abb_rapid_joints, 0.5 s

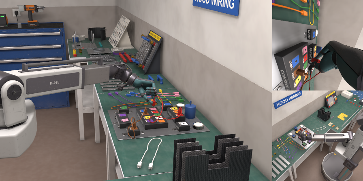R joints -42 83 145 -60 -65 20, 670 324 82, 30 -72 -63, 92 38 1, 0, tips 16 37 122, 16 59 122, 7 33 70, -8 29 65, -17 31 57. Torso joints 593. Base. Camera 361 -1213 678, 14 94 -33, 99 -15 0
MoveAbsJ [-41.9,83.3,145.1,-59.9,-65.3,19.6], vmax, fine, tool0;
g_MoveTo 0.0;
Set_thumb [15.5,36.7,122.0];
Set_index [16.2,59.3,121.7];
Set_middle [6.8,33.0,70.5];
Set_ring [-7.9,28.6,64.8];
Set_little [-17.1,30.7,57.3];
Set_torso [593.0];
Set_base [0.0,0.0,0.0];

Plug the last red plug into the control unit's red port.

MoveAbsJ [-41.5,81.5,145.5,-62.0,-63.6,22.2], vmax, fine, tool0;
Set_thumb [17.1,52.8,115.7];
Set_index [18.9,43.5,117.1];
Set_middle [6.7,32.9,70.3];
Set_ring [-8.2,28.8,63.7];
Set_little [-16.4,30.8,57.9];
